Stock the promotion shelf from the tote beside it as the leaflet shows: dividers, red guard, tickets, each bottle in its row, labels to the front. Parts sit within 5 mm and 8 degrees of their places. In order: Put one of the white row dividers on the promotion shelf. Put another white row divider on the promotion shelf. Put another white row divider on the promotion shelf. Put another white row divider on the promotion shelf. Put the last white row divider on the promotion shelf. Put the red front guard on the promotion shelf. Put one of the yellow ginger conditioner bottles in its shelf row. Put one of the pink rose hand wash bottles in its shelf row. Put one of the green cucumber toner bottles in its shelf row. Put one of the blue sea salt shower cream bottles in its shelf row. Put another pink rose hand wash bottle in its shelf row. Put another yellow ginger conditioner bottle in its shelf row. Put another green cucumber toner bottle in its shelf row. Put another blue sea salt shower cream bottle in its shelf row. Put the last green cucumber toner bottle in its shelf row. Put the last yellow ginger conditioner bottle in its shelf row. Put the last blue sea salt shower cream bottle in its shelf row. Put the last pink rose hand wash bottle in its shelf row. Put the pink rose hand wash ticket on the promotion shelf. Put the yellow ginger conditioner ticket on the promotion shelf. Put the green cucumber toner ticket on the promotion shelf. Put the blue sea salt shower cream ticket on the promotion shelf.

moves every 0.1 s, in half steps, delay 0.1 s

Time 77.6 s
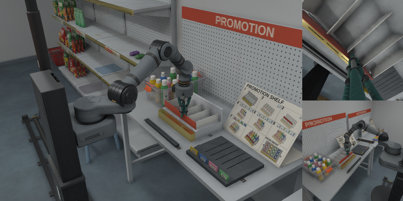C527 R541717621498600504586500550007e510606586

R500502497
R504504499
R508506497
R507506496500502500500
R503506497499500499500
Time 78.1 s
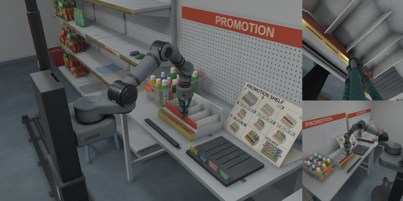C527 R542718620498600503587500550007e511607586

R500508500497500497500
R500512500497500497500
R500512503496500499500
R499510501
R499510501499500499500
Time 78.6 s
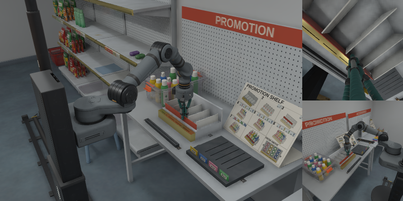C527 R542721621499600500587500550007e511609589

R500506500
hold
hold
R500504500500500500513
hold
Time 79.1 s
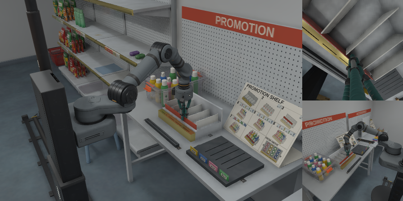C527 R542721621500600500587500550009e510609589

hold
hold
hold
hold
R500490500
R500474500
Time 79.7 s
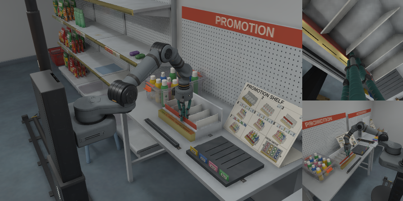C527 R541722621500600500587500550020e510609589

R500456500
R500442500
R500442500
R500456500
R500474500
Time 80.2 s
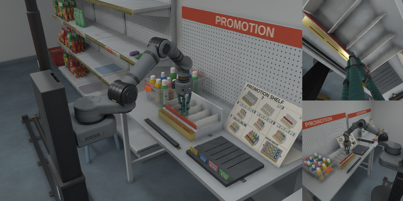C527 R541709621501600501587499550020e507600586

hold
hold
hold
R500496500
R500484500e500490497
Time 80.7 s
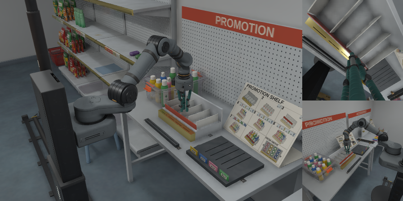C527 R542706621500600500587500550020e507600586

R500468500e500474497
R500454500e499460499
R500456500e499460499
R500464500e500466500
R500468500e501470501
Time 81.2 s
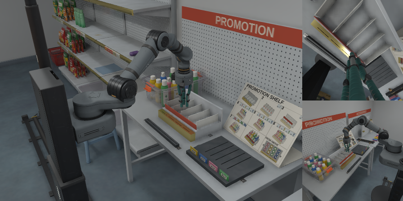C527 R542697621500600500587499550020e507591585

R500466500e500468500
R499468499e500468500
R499470499e501468501
R500468500e501468501
R500468500e501468501
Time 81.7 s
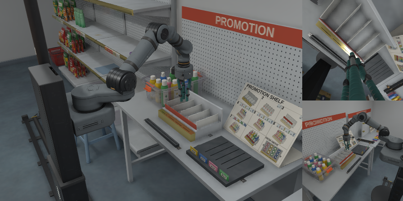C527 R541688621500600500587500550020e507582585

R500472500e503470503
R500486500e504480504
hold
hold
hold
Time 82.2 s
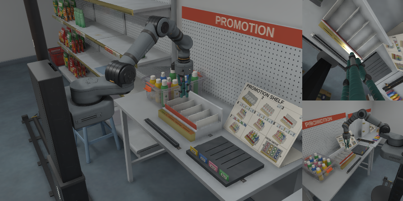C527 R542684621500600500587500550020e507577585

hold
hold
R500498500 B500504500
B500514500
B500526500
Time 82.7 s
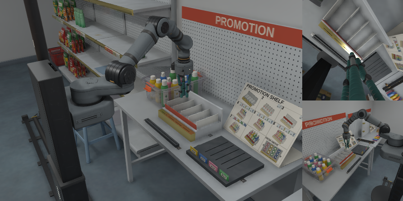C527 R541683621500600501587500550020e506577587

B500538500
B500547501
B500555501
B500560500
B500564500
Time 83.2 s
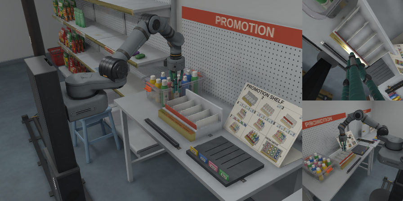C527 R529683643500600500586500550020e492577610

B501565501
B501565501
B500562500
B500555500
B500548501
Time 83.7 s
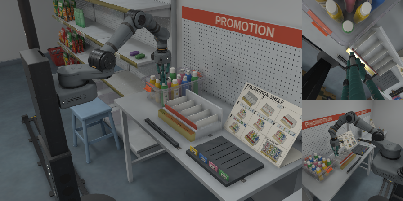C527 R511683673500600500586500550020e475577640

B500539501
B500529500
B500518500
hold
hold
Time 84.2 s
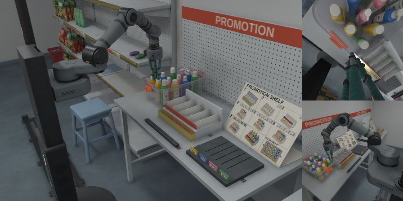C527 R502683688501600500586500550020e468577652

R500502500 B500500500
R492508517
R479514538500500500540
R471522556500502500540
R468526561500502500540
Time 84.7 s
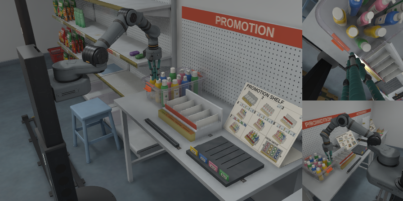C527 R500685693500600500586500550024e467580657

R472524551501502501540
R479516538501500501540
R490506519500500500537
hold
hold
